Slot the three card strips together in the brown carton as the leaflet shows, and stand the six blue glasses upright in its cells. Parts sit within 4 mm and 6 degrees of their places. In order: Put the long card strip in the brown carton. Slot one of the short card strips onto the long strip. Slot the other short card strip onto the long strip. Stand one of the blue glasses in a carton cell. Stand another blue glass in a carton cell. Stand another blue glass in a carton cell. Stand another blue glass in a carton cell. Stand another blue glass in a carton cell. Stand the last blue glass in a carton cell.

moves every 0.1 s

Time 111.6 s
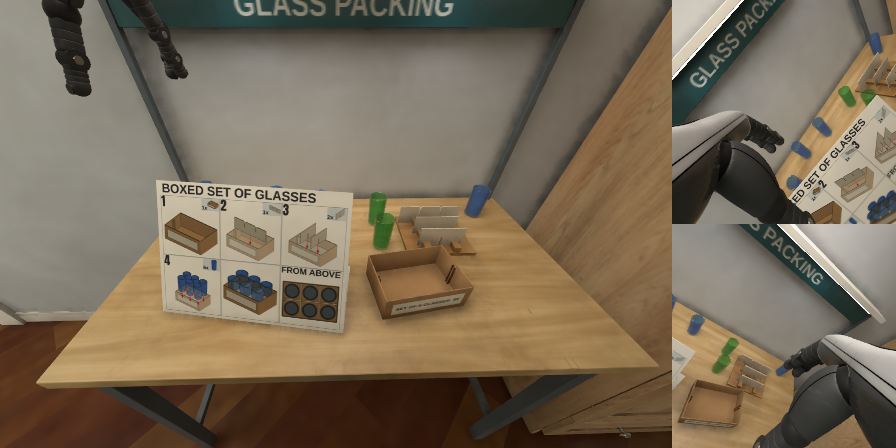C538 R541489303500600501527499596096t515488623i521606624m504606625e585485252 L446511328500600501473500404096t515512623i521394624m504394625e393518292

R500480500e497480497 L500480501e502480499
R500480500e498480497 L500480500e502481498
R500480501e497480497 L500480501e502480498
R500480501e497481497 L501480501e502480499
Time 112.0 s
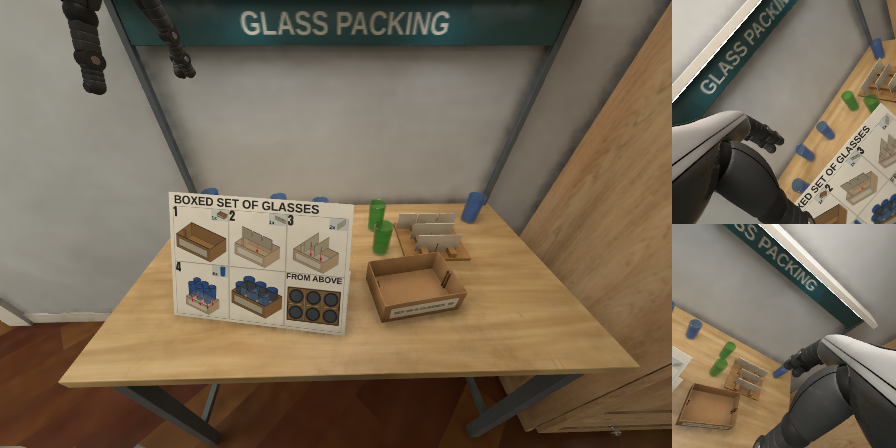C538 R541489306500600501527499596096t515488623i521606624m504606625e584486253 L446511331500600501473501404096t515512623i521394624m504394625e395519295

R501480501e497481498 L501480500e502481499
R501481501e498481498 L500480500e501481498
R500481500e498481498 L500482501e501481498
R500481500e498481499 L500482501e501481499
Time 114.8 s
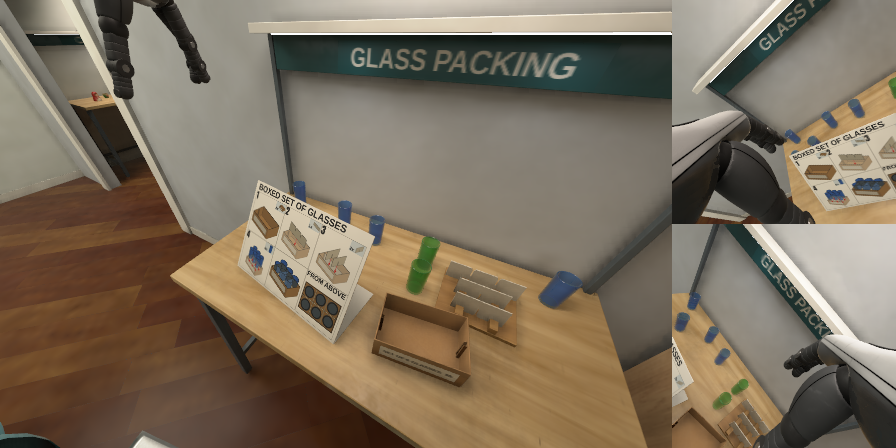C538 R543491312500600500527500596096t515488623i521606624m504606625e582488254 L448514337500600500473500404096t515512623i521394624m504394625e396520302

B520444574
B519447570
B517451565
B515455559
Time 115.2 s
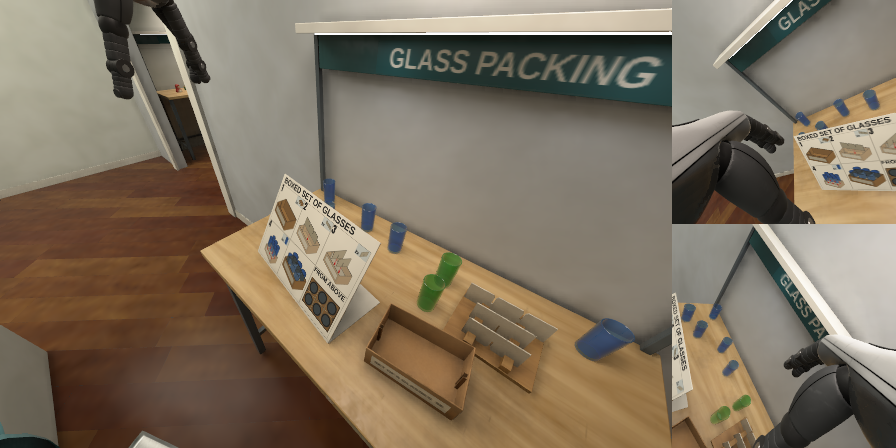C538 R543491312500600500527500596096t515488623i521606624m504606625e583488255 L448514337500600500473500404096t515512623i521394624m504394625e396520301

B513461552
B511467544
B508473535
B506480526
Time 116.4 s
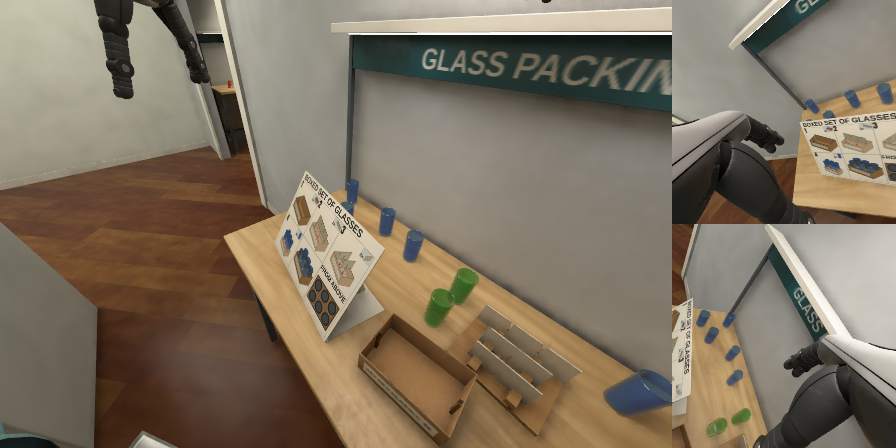C538 R545495312500600500528500596096t515489623i521605625m504605625e587488256 L448514337500600500473500404096t515512623i521394624m504394625e397520298

R519535501500504500500t500511501i500489501m500488500e529504484
R524543501500505500500t500512501i500487500m500488500e533508484
R526548502500506500500t500512500i500489500m500488500e533515490
R525549502500506501500t500512500i500489500m500488500e531520495
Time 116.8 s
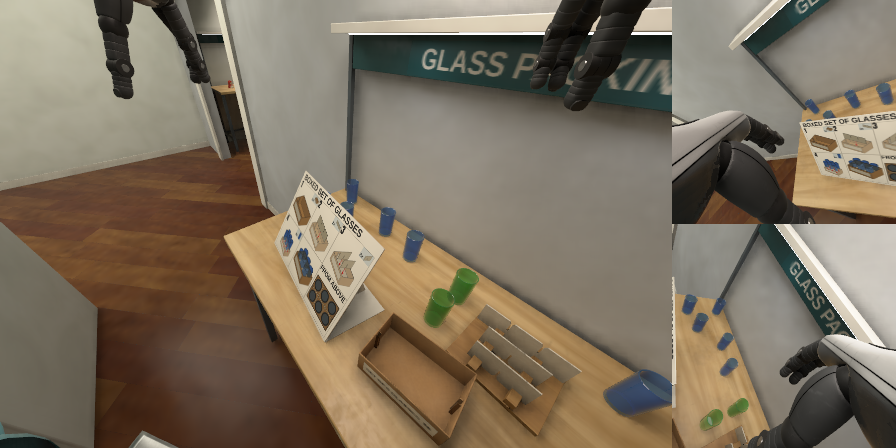C538 R555514313500600500536500593072t515503625i521589625m504590625e600492251 L448514337500600500473500404096t515512623i521394624m504394625e397520298

R525549502499506501500t500511500i500488500m500488500e528521496
R525548502500507500500t500512500i500488500m500488500
R525548502500507500500t500511500i500488500m500488500
R525548502500507500500t500510500i500488500m500488500
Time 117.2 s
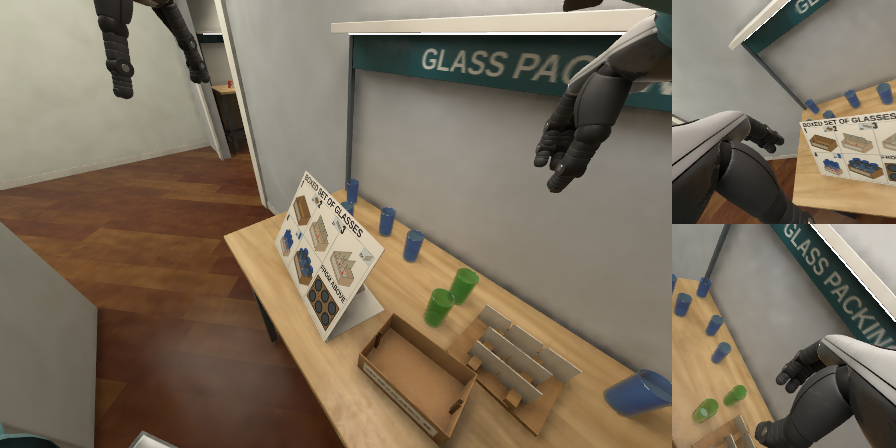C538 R566535314499600500545500589044t515517625i521575626m504576625e611501249 L448514337500600500473500404096t515512623i521394624m504394625e397520298

R526549502500507500500t500509500i500488500m500488500
R526549502500507500500t500510500i500488500m500488500
R525548502500507500500t500510500i500494500m500495500
R525548502500507500500t500509500i500496500m500495500
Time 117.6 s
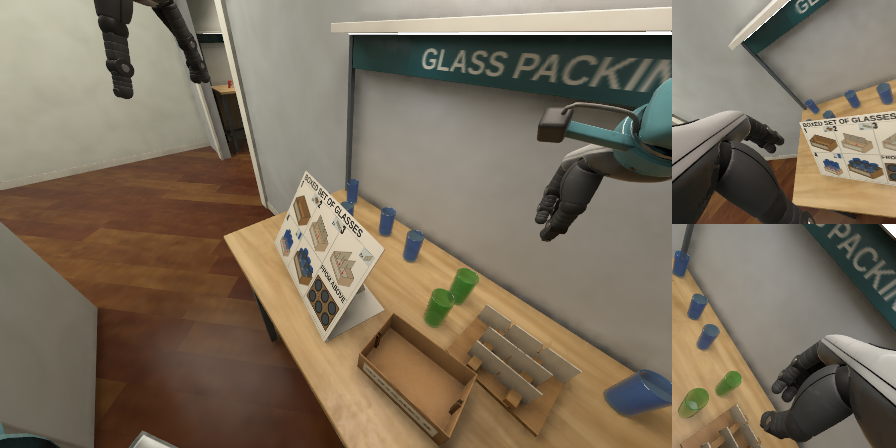C538 R577556315499600500554500584021t515528625i521563626m504564625e620512248 L448514337500600500473500404096t515512623i521394624m504394625e397520298

R525549502500507500500t500506498i500494498m500497499
R525549502500508499500t500501500i500498500m500497500
R525548502500508499500t500504499i500497499m500499499
R525548502500507500500t501512497i500494498m500497499
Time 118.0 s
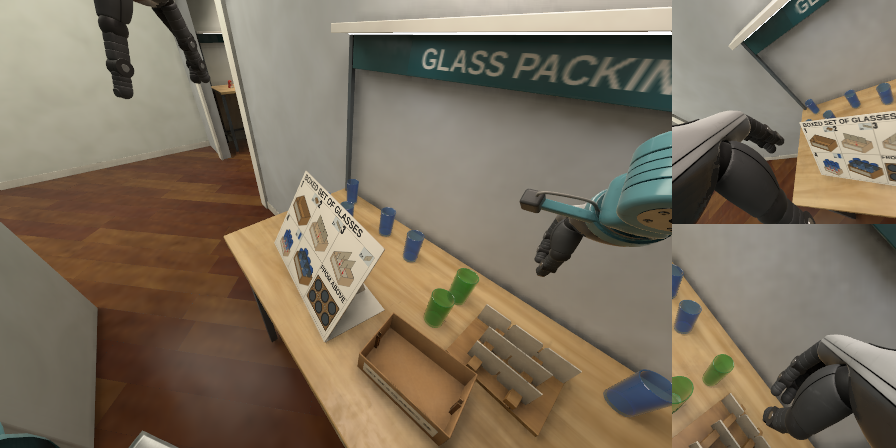C538 R586575316500600500562500578014t515531624i521560625m504561625e625523247 L448514337500600500473500404096t515512623i521394624m504394625e397520298

R526548502500507500500t500501500i500501500m500499500
R526548502500507500500i500503501m500501501
R525549502500507500500
R525549502500507500500
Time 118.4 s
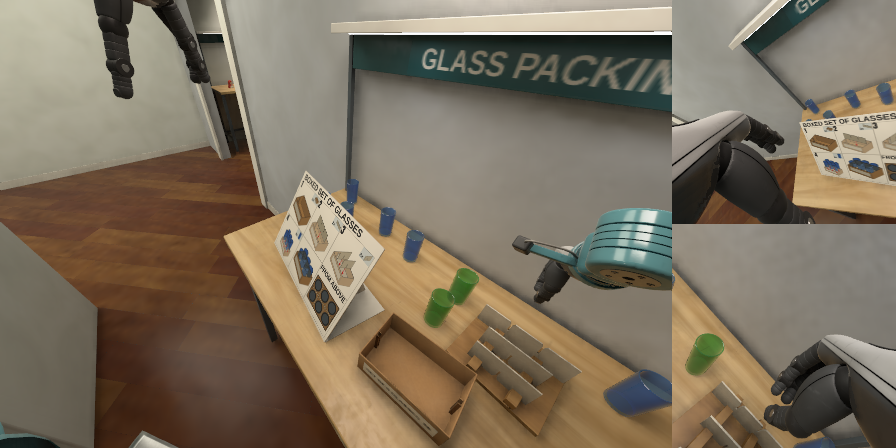C538 R599598317500600499571501570013t515533624i521561625m504561625e628533245 L448514337500600500473500404096t515512623i521394624m504394625e397520298

R526548502501506500500e502519500
R525548502501506500500
R525548501500506500500
R523547501500505500500
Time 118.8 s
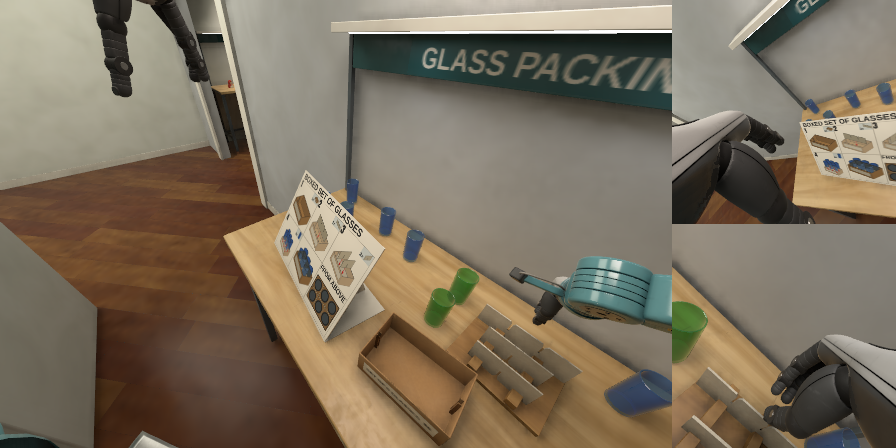C538 R609619318499600499577501564014t515533624i521561625m504562626e629542246 L448513336500600500473500404096t515512623i521394624m504394625e397520298

R517540501501504499500
R511531501501503499500
R505517501
hold
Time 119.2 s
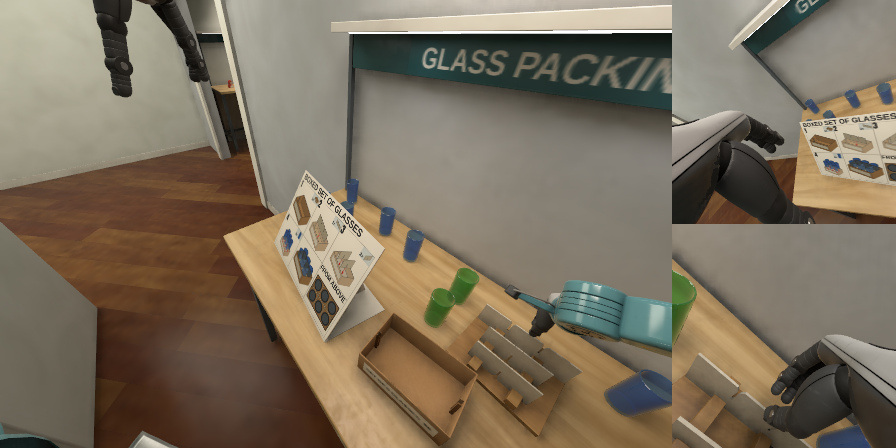C538 R614630318500600500579500561014t515533624i521561625m504562626e628548247 L448513336500600500473500404096t515512623i521394624m504394625e397520298

hold
hold
hold
R500508501
R500517502t500502500i500497500m500497500
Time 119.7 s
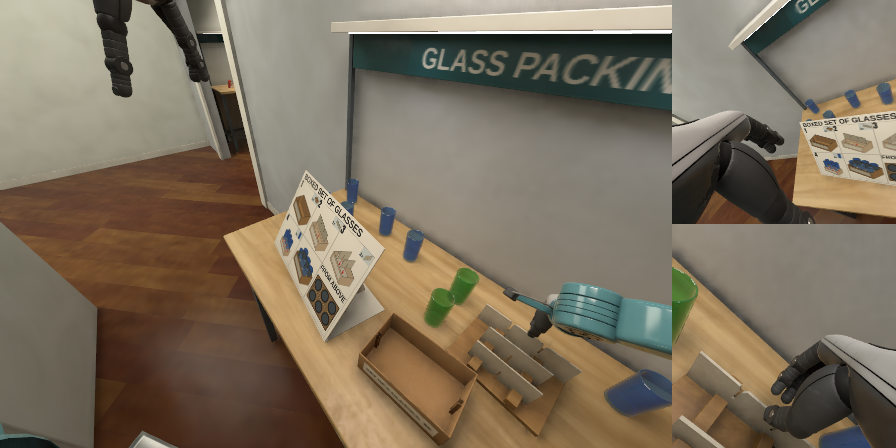C538 R613632318500600500579500561014t515533624i521561625m504562626e628549248 L448513336500600500473500404096t515512623i521394624m504394625e397520298

R499521502t500504500i500495500m500495500
R500519500m500494500
R500515500t500504501i500495500m500494500
R500510500t500503501i500495500m500494500
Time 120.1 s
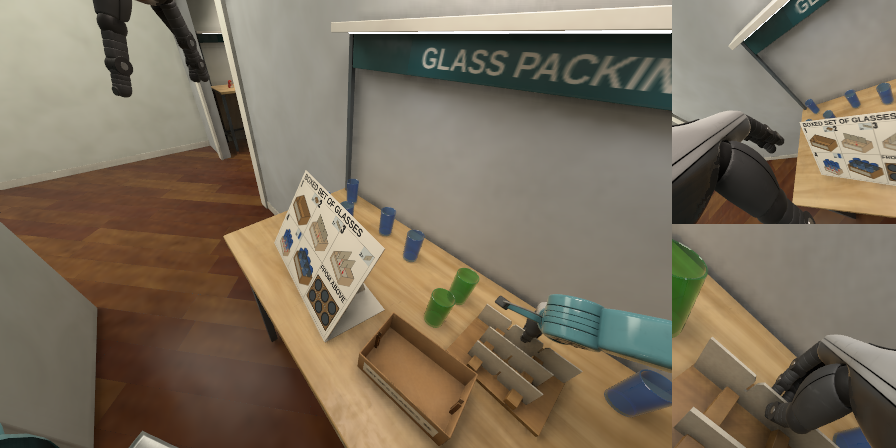C538 R613640319500600500579500561004t515537625i521555626m504555626e627553250 L448513336500600500473500404096t515512623i521394624m504394625e397520298

R500505500t500504500i500495500m500495500
R500502500t500506500i500496500
Rt500506498i500497499m500498499
Rt501511496i499495497m500497498
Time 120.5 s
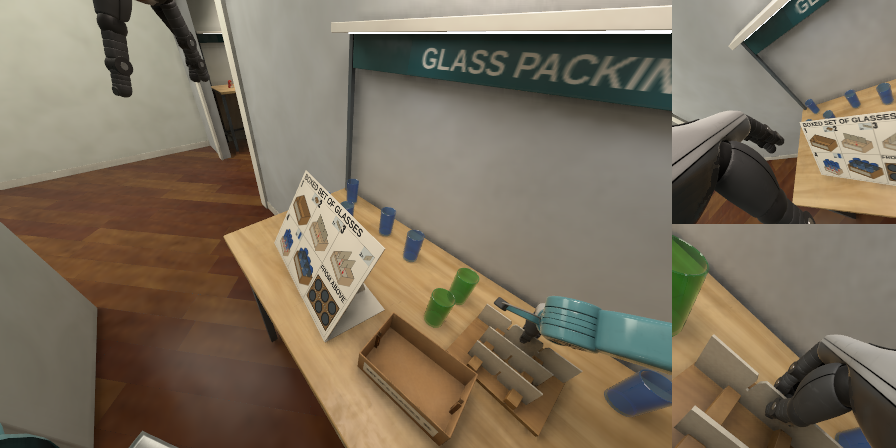C538 R613640319500600500579500561000t515538625i521553626m504553626e626554250 L448513336500600500473500404096t515512623i521394624m504394625e397520298

Rt501515494i499492496m500496497
hold
R500498500i499491497m501494497
R500489500
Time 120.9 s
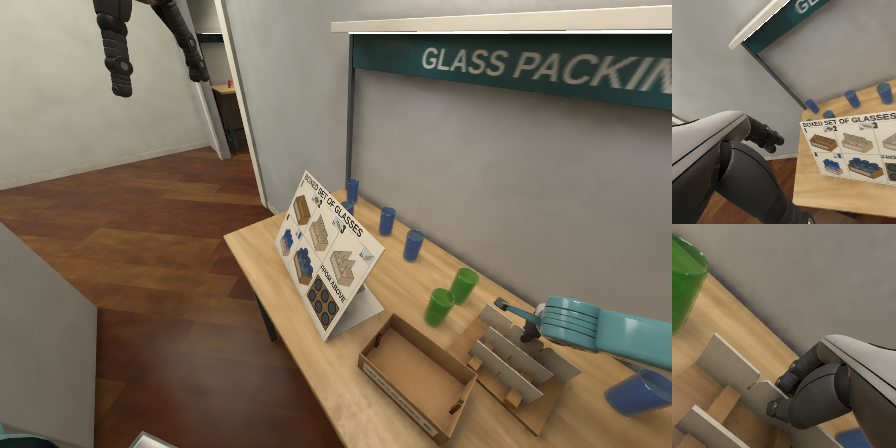C538 R613640319500600500579500561000t515540624i521553625m504553625e626554250 L448513336500600500473500404096t515512623i521394624m504394625e397520298

R500478500
R500467500e505480493
R498458500
R492454498500499500500
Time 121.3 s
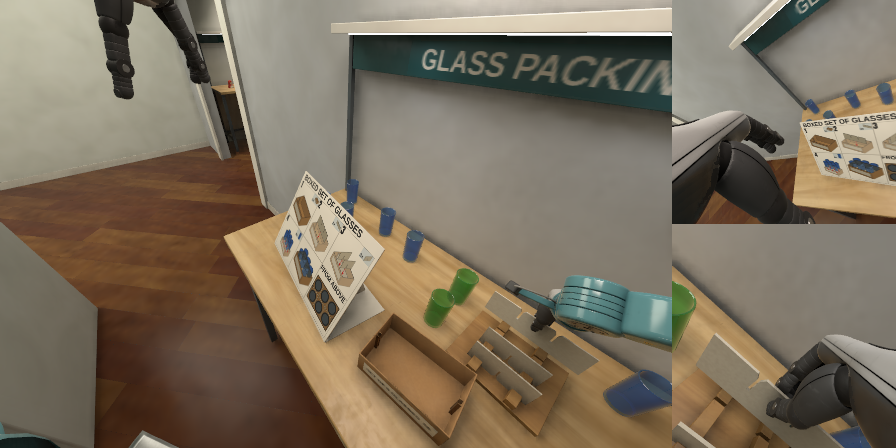C538 R613625319500600501579499561000t515539624i520552626m505552625e628547247 L448514337500600500473500404096t515512623i521394624m504394625e397520298

R482456496499498500500
R469466494499497499500
R458477491499497498500
R452488490500497498500
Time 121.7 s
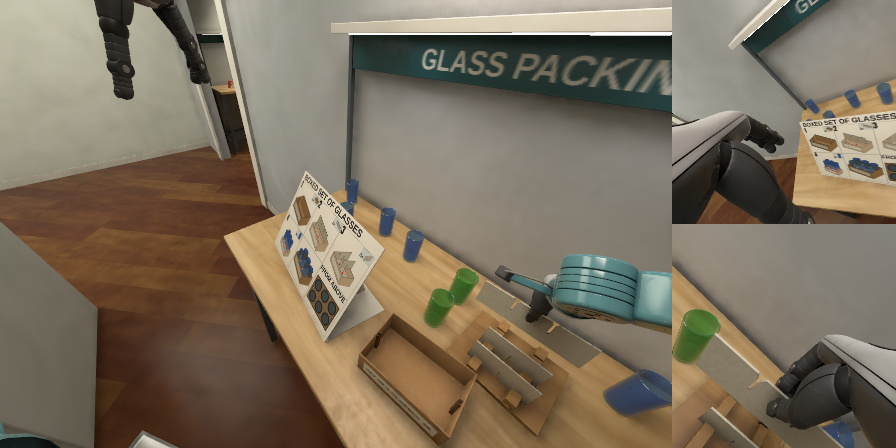C538 R598612315502600500576498564000t515539624i520552626m505552625e628541248 L448514337500600500473500404096t515512623i521394624m504394625e397520298

R450495490500497499500
R449499489499497499500e481497530
R449500489499497499500
R449500489500497499500
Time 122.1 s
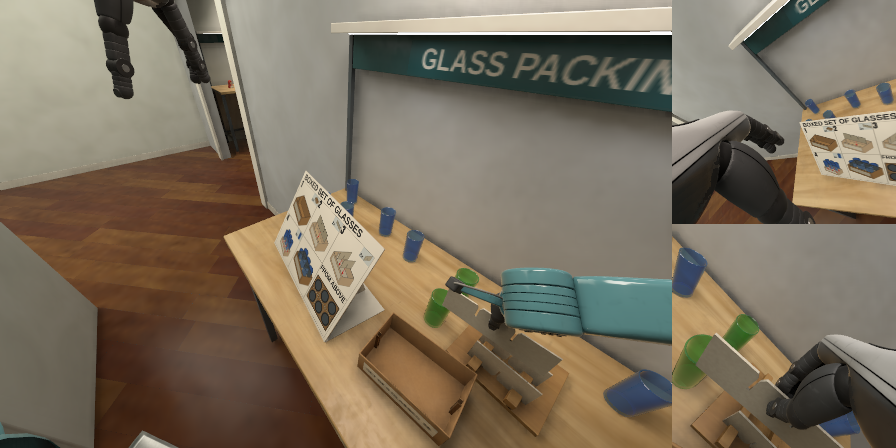C538 R576611310504600500573497568000t515539624i520552626m505552625e620540261 L448514337500600500473500404096t515512623i521394624m504394625e397520298

R449501489500497499500
R449501489500497499500
R450502490499497499500e459499533
R452509490499497499500e456496531
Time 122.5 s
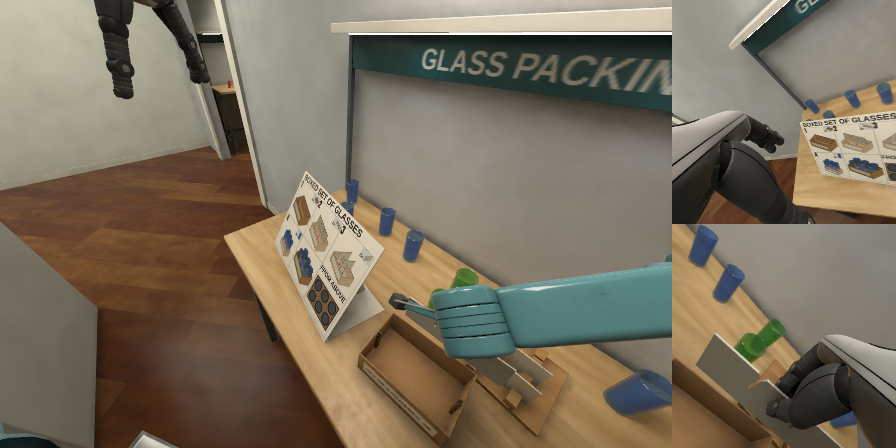C538 R555612305506600501570496571000t515539624i520552626m505552625e604542275 L448514337500600500473500404096t515512623i521394624m504394625e397520298

R458517491500497499500e454496527
R473524494e465504518
R488524498500499500500
R496516499
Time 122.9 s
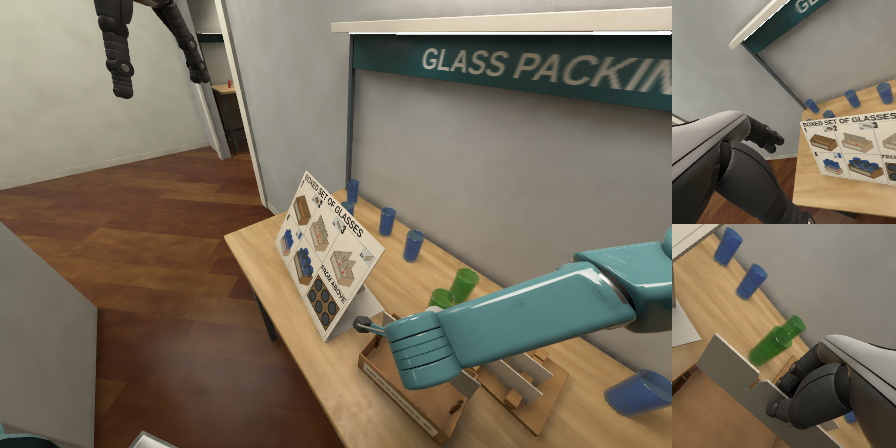C538 R545621303507600501568495573000t515539624i520552626m505552625e590543283 L448514336500600500473500404096t515512623i521394624m504394625e397520298

hold
hold
hold
R500500500
R500502500500498500500
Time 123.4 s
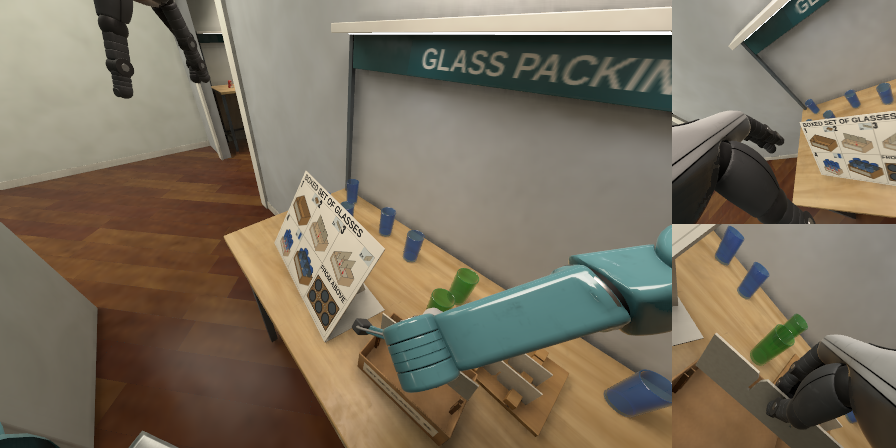C538 R544622303506600501568495573000t515539624i520552626m505552625e589544283 L448514336500600500473500404096t515512623i521394624m504394625e397520298

R500505500501497501500
R500506499501498501500
R500505500
R500505500
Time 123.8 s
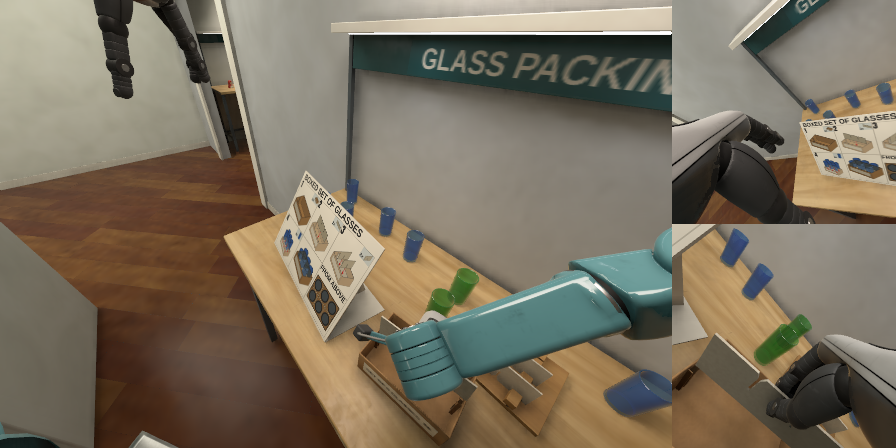C538 R544624303506600502566495575000t515539624i520552626m505552625e590545283 L448514336500600500473500404096t515512623i521394624m504394625e397520298

R500505500
R500505500
R499504501
R499504501
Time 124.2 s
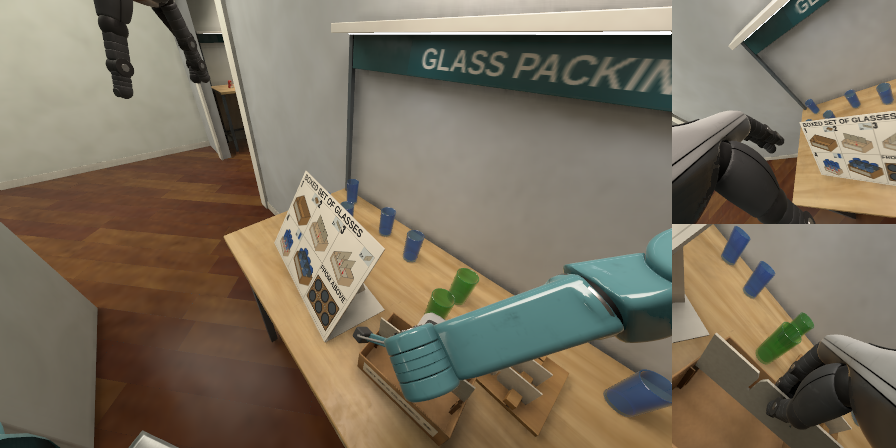C538 R544626303506600502566495575000t515539624i520552626m505552625e589546283 L448514336500600500473500404096t515512623i521394624m504394625e397520298

R500504500501499501500
R501504499502499502500
R502505499502500502500
R501506499
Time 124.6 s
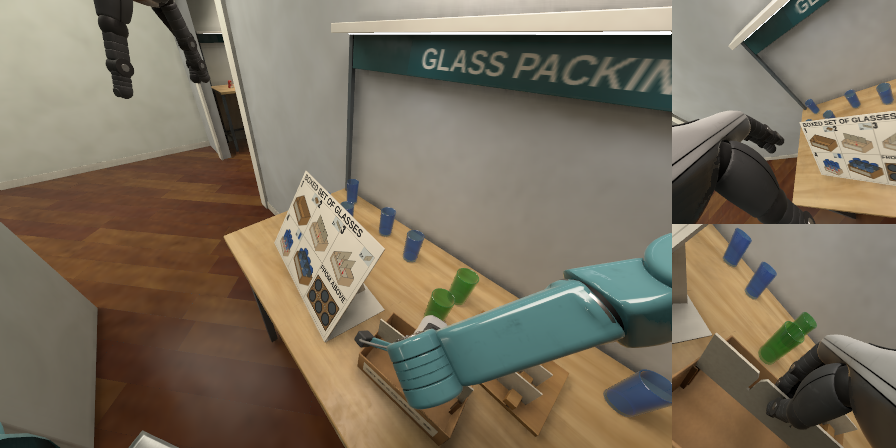C538 R544627303504600504566495575000t515539624i520552626m505552625e590548283 L448514336500600500473500404096t515512623i521394624m504394625e397520298

R501506499501500501500
R500505499501500501500
R501503499
hold
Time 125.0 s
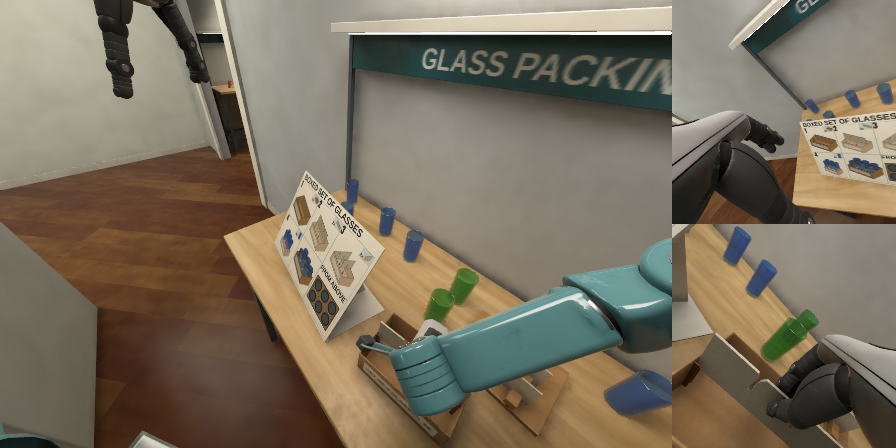C538 R545630303502600505566495575000t515539624i520552626m505552625e590549282 L448514336500600500473500404096t515512623i521394624m504394625e397520298

R500500500
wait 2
Rt502513495m499495498
R500503500
R500507500
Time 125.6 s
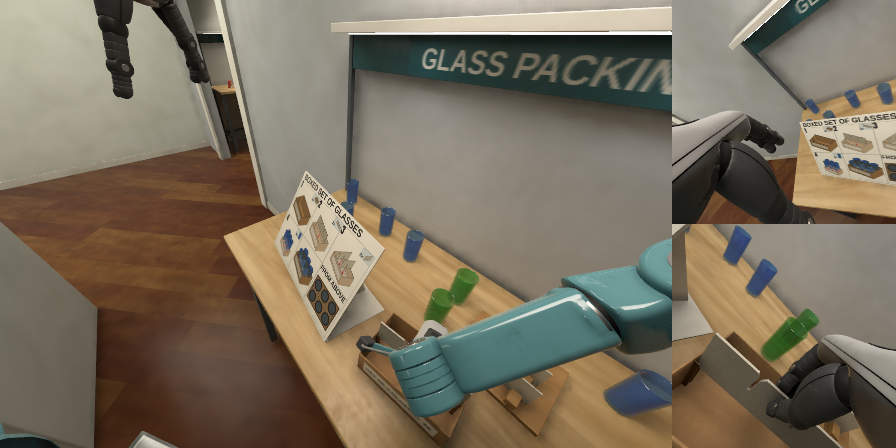C538 R545631303502600505566495575000t515539624i520552626m503552625e590549282 L448514336500600500473500404096t515512623i521394624m504394625e397520298

R500511500
R500513500i500491496m501496498
R500514500
R500514500
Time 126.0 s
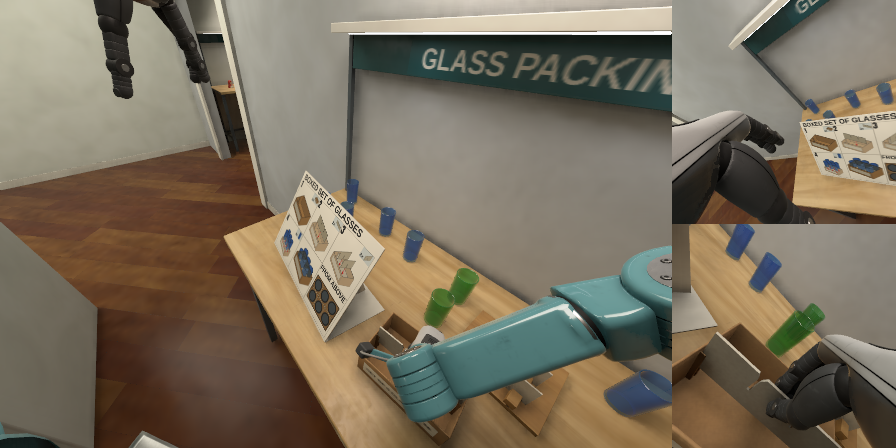C538 R545636303502600505566495575000t515539624i521552625m504552625e589553283 L448514336500600500473500404096t515512623i521394624m504394625e397520298

R500513500
R500512500
R500510500
R500509500e503511497
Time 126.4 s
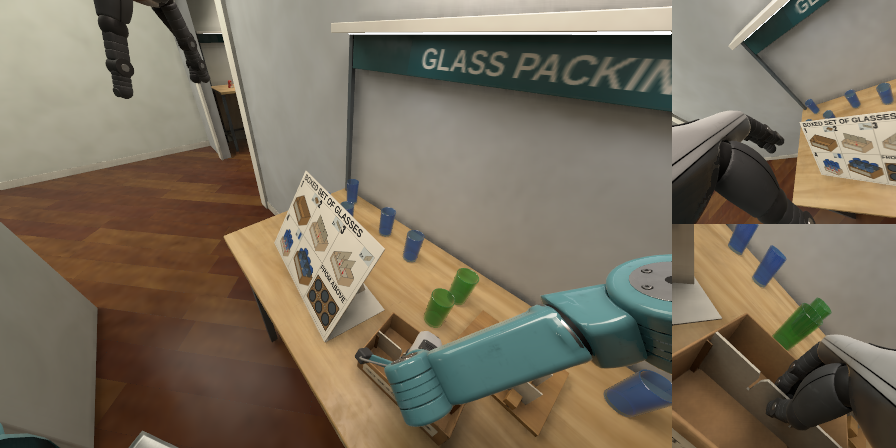C538 R545641303502600505566495575000t515539624i521552625m504552625e588556282 L448514336500600500473500404096t515512623i521394624m504394625e397520298

R500506500t501508498i500495498m500498499
R501504500t500501500i500499500m500499500
R500503500t500499500i500501500m500501500
Rt500499500i500502500m500502500
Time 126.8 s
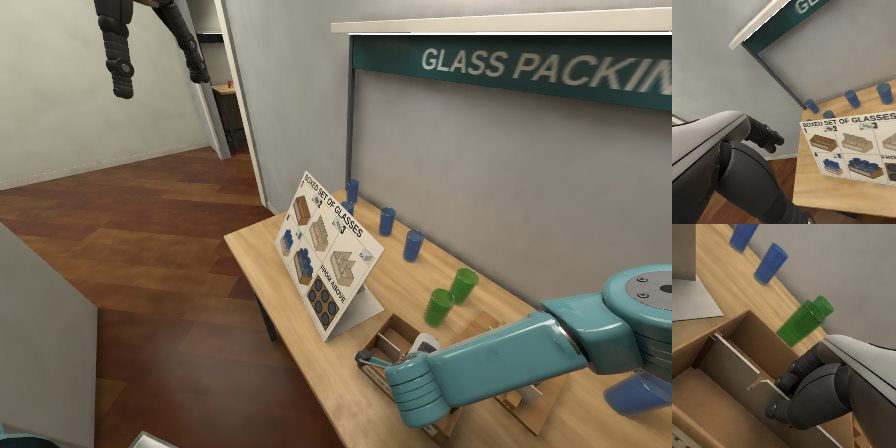C538 R545643303502600505566495575001t515537625i521553626m504553626e589559282 L448514337500600500473500404096t515512623i521394624m504394625e397520298

Rt500498500i500502500m500503500
Rt500498500i500503500m500503500
Rt500494500i500507500m500507500
Rt500496500
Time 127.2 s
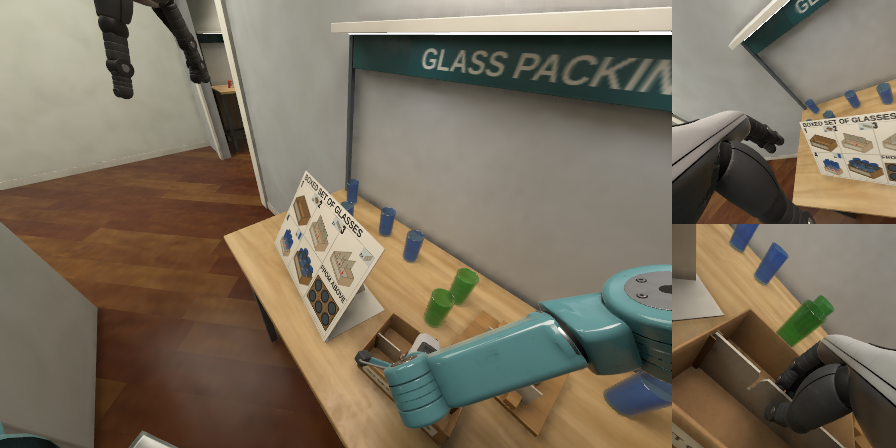C538 R545643303502600505566495575007t515535625i521556625m504557626e589559282 L448514337500600500473500404096t515512623i521394624m504394625e397520298

hold
hold
R500482500
R502466500
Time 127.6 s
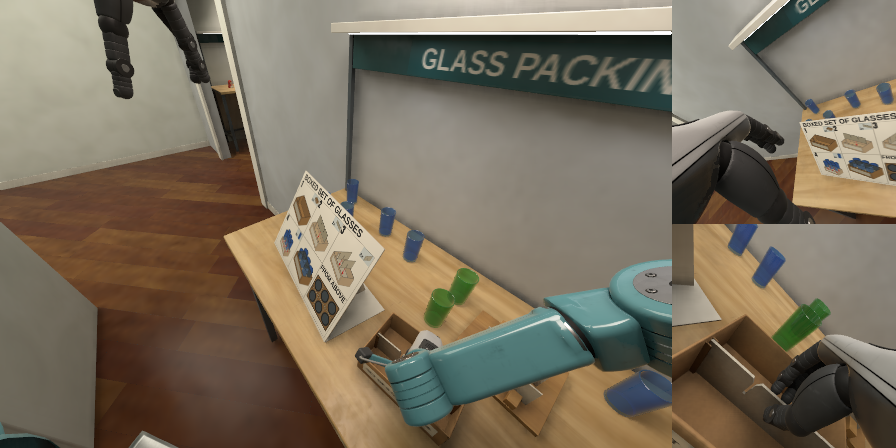C538 R545640303502600505566495575014t515533625i521561625m504561626e589557282 L448514337500600500473500404096t515512623i521394624m504394625e397520298

R511463500500501501500
R523470501499503501500
R535481502499504500500
R544492502499504500500
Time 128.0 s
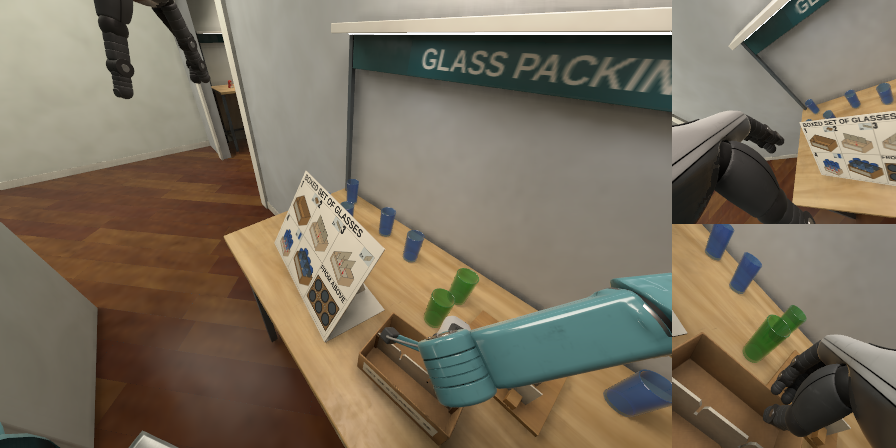C538 R556627303502600504569496572014t515532625i521561625m504561626e600547278 L448514337500600500473500404096t515512623i521394624m504394625e397520298

R548498501499504500500
R549499501499504501500
R549500501498505501500
R549500501498505500500
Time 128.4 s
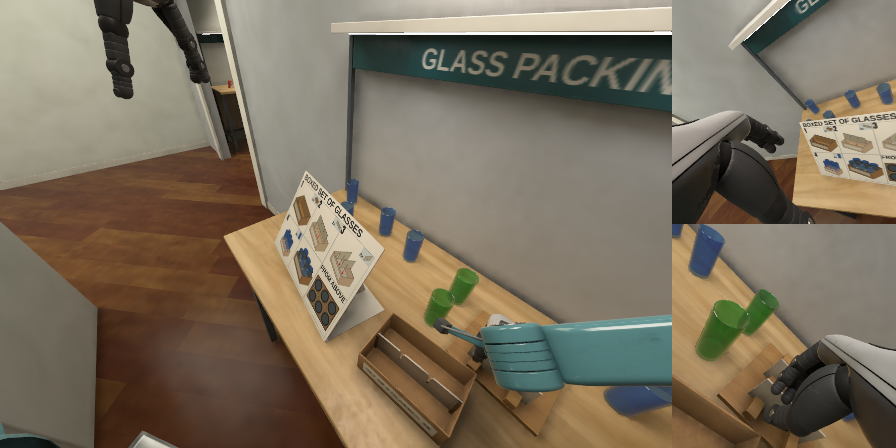C538 R577627304501600502574498567014t515532625i521561625m504561626e615542266 L448514337500600500473500404096t515512623i521394624m504394625e397520298

R548500502499505500500e528498466
R548500502499504500500e527503463
R548501501499504500500e524504463
R545502501500504501500e519508465
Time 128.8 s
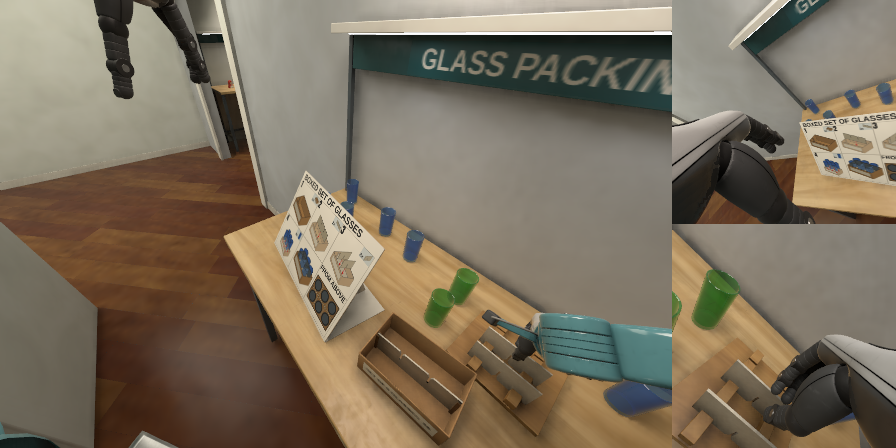C538 R596627305500600500577500563014t515532625i521561625m504561626e627543250 L448514337500600500473500404096t515512623i521394624m504394625e397520298

R535506501500503500500e512509476
R524510500
R512507501500501500500
hold
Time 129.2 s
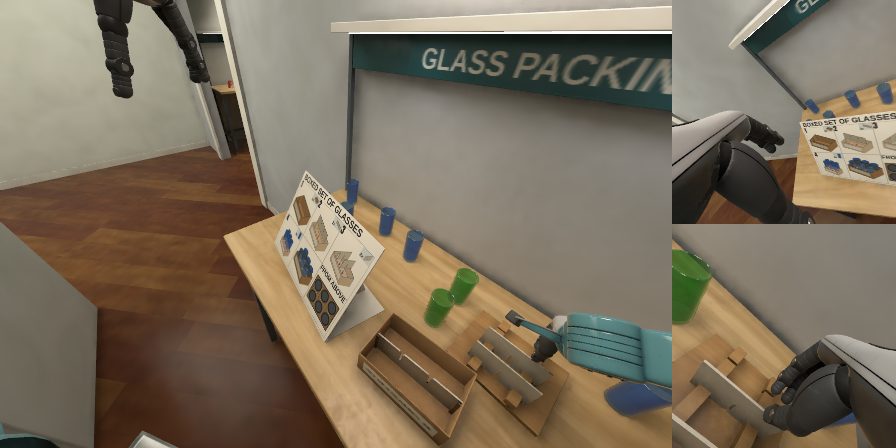C538 R607630305500600500579500561014t515533625i521561625m504561626e630545243 L448514336500600500473500404096t515512623i521394624m504394625e397520298

R500500500500500500500
hold
R500502500
R499510500
R499517500t500505500i500497500m500496500
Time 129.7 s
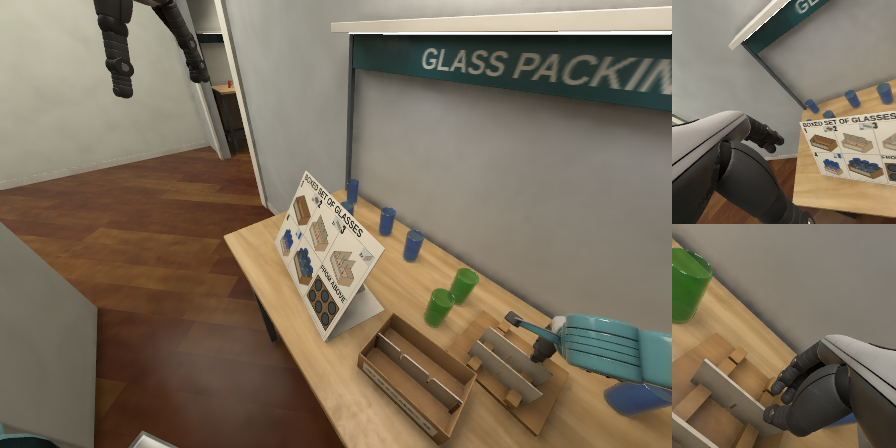C538 R607631305500600500579500561014t515533625i521561625m504561626e630546244 L448514336500600500473500404096t515512623i521394624m504394625e397520298

R499520500t500507500i500495500m500494500
R499520500i500495500
R500516500t500506500i500494500m500494500
R500511499t500505500i500494500m500494500
